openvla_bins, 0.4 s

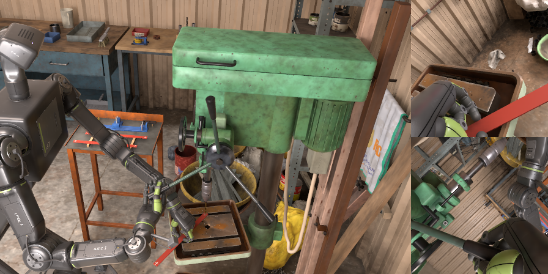R -151 149 1247, 5 -99 11, 21 12 97, 0, tips 17 54 119, 25 58 125, 5 39 120, -12 44 119, -27 50 109. L -94 407 1523, -10 88 47, -86 -32 41, 8, tips 17 -31 107, 18 -62 108, 7 -45 63, -10 -43 56, -22 -42 51. Base. Camera 1864, 4 -84 -54

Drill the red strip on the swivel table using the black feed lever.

129 129 129 128 130 127 0 128 128 128 128 128 128 128 128 128 128 128 128 128 128 128 128 128 128 128 128 128 0 128 128 128 128 128 128 128 128 128 128 128 128 128 128 128 128 128 128
